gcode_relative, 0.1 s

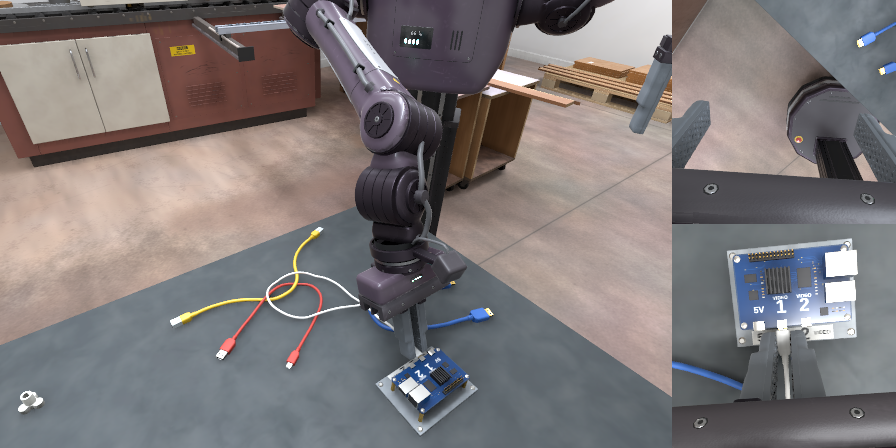R 669 74 38, 20 27 -94, 79 -61 0, 10. L 524 326 316, 0 0 -100, 0 -100 0, 110. Camera 1029 73 480, -78 -23 -58, -30 96 1

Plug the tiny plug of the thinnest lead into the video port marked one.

T1 G91 G1 X0.0 Y0.2 Z0.0 A-0.1 B0.0 C0.2 S25.6
T2 G91 G1 X-0.1 Y0.2 Z0.0
